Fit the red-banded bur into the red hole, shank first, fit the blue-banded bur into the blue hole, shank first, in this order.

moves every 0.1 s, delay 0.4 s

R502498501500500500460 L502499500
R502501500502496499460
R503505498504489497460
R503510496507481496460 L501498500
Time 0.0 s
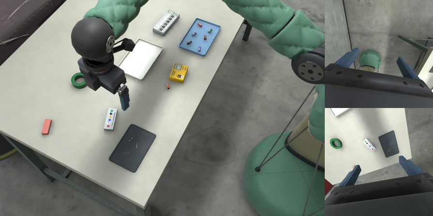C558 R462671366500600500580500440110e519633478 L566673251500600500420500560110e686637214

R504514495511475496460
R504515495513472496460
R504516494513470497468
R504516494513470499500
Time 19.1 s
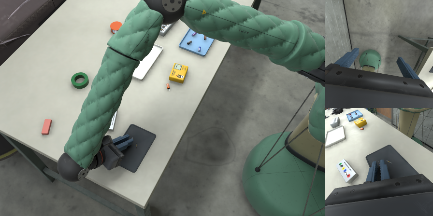C558 R472726360563550560569500427010e503623407 L566673251500600500420500560110e686637214

R501498500
R501498500
hold
R502498501500500500508
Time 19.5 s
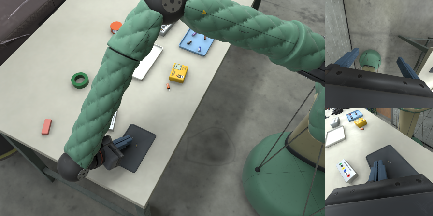C558 R472726360563550560569500427001e503623408 L566673251500600500420500560110e686637214

hold
hold
R501498500
hold
hold
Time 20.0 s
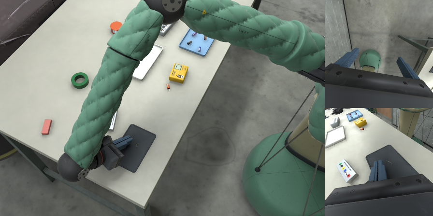C558 R472726360563550560569500427001e503623408 L566673251500600500420500560110e686637214

R500486502497499502500
R499475504494498505500
R497472508489495511500
R494476511483492516500
R491482513479491518500e513487550
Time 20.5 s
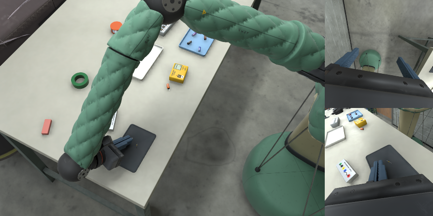C558 R472726360563550560569500427002e503623407 L566673251500600500420500560110e686637214

R490488514478491518500
R491492512480492516500
R491495510480492515500
R492496509480492513500e509514549
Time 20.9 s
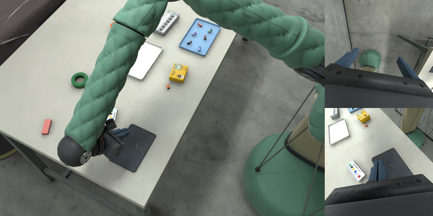C558 R469716364546572552575500434002e510613431 L566673251500600500420500560110e686637214

R492496510480492512500e515504541
R492496510480492512500e520494533
R492497509479492512500e522490530
R492498510477492512500e523492530
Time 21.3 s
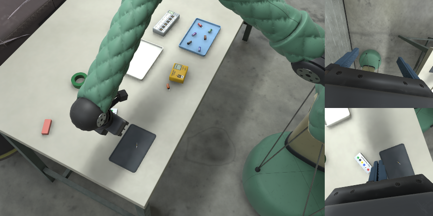C558 R465713368523592533582500443002e515615451 L566673251500600500420500560110e686637214

R491500511476492511500e523496531
R491502510477492510500e519504530
R491503509478492509500e513514530
R492504508481494507500e506526531
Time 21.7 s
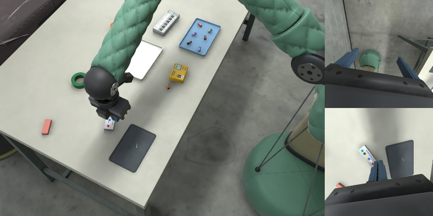C558 R461713372503600504589499454002e526613470 L566673251500600500420500560110e686638214

R494504506485495505500
R497505503491496503500
R499505501495498502500
R501503500497500501500
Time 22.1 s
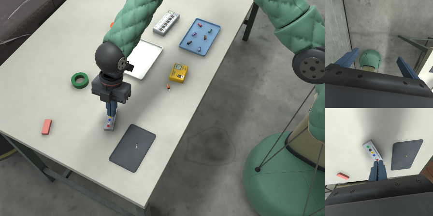C558 R456715377488593465594500467002e538616490 L566673251500600500420500560110e685638214

R502501500499500501500
R502499501
R501498501
hold
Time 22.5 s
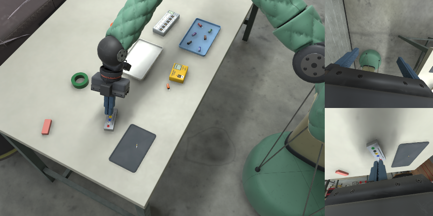C558 R454717379486587453596500471002e539623495 L566673251500600500420500560110e686638214

hold
hold
hold
hold
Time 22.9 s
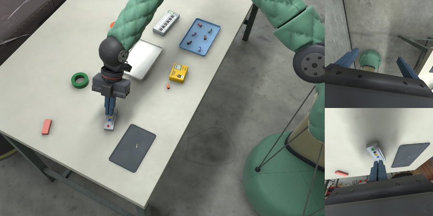C558 R455718379485587452596500471002e539623496 L566673251500600500420500560110e685638214

R502501501501500500500
R501503501503500499500
R501505501503500499500
R502506501502500499500
R502503501501500500500
hold
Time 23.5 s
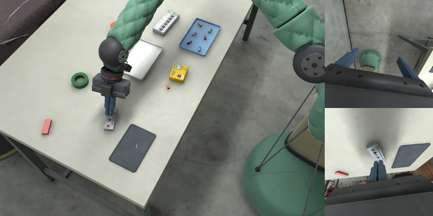C558 R455719379486587453596500471002e539623496 L566673251500600500420500560110e686638214

hold
hold
hold
R501499500
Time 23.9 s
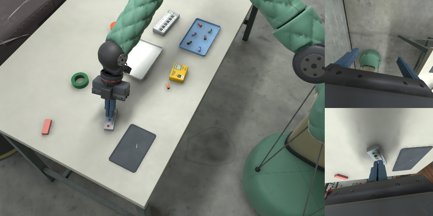C558 R455721379487589456596500471002e537623494 L566673251500600500420500560110e685638214

R501500500
R501500500
hold
R502500501
R502500501
R501501500
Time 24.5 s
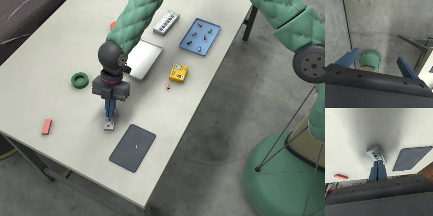C558 R455722379486589456596500471002e537623494 L566673251500600500420500560110e686638214

R501501500
R501501500
hold
hold
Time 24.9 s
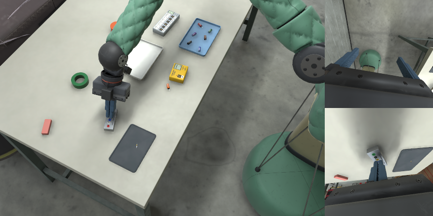C558 R455722379486589456596500471002e537623494 L566673251500600500420500560110e686638214

R502498501500500500510
R502498501500500500506
hold
R501498500
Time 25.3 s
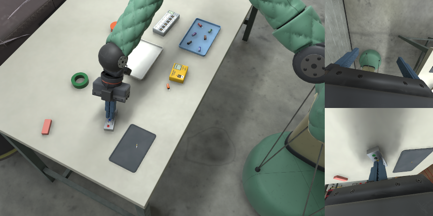C558 R455723379486589456596500471002e536624494 L566673251500600500420500560110e686638214

hold
hold
hold
hold
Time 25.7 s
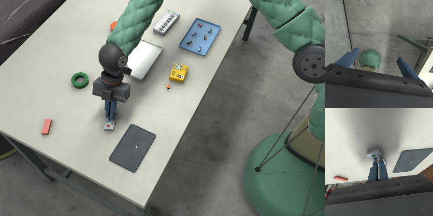C558 R455723379487589456596500471005e536624494 L566673251500600500420500560110e686638214

hold
R503489501500500500540e497499496
R505478501500500500540e502494498
R510468501500500500539e507491501
R516464501e511489503
R521463501e514486503
R525466501
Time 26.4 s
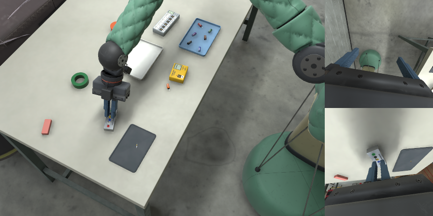C558 R455719379487589456596500471033e538621494 L566673251500600500420500560110e686638214

R524471502
R522477502
R517482501
R514487501
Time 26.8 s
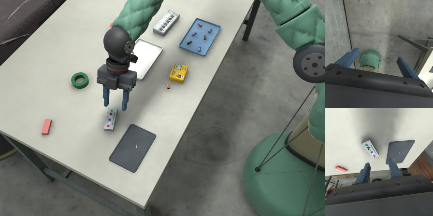C558 R462706379486589456596500471050e545615496 L566673251500600500420500560110e686638214

R509492500
R505495500
R503497500
hold
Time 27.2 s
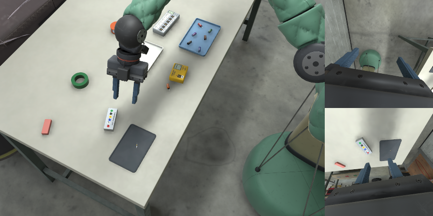C558 R470697380487589456596500471050e553610499 L566673251500600500420500560110e685638214

hold
R502498501
hold
hold
R501498500
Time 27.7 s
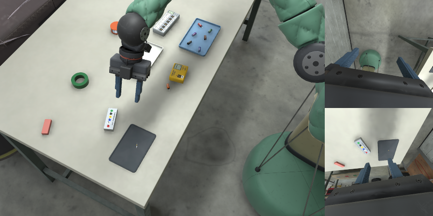C558 R472696380487589456596500471050e555610500 L566673251500600500420500560110e685638214

Re494499494
hold
hold
hold
hold
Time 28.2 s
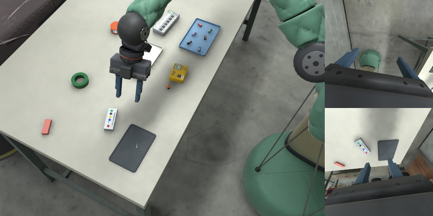C558 R472696380487589456596500471050e555610500 L566673251500600500420500560110e685638214

hold
hold
hold
hold
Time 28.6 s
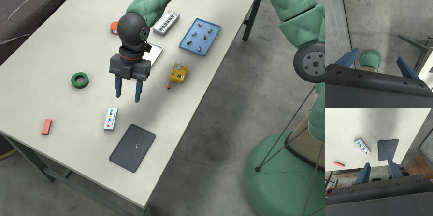C558 R472696380487589456596500471050e555609499 L566673251500600500420500560110e685638214

hold
hold
hold
hold
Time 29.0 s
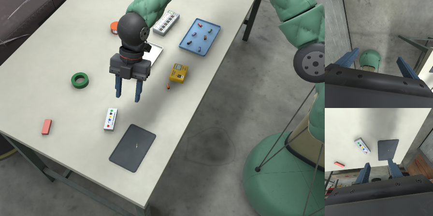C558 R472696380487589456596500471050e555609499 L566673251500600500420500560110e685638214

done
